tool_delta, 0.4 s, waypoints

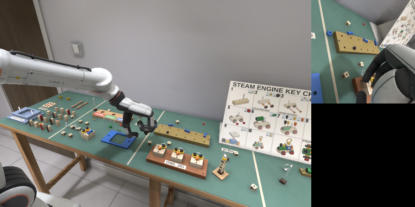R -52 452 569, 12 97 -22, 92 -2 38, 11, tips 24 44 154, 25 90 157, 9 62 105, -14 58 93, -30 55 85. Camera 530, 1 45 89, 100 -2 0

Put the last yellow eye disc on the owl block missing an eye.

R593388474506502519499t500500500i500500500m500500500r500500501l500500499
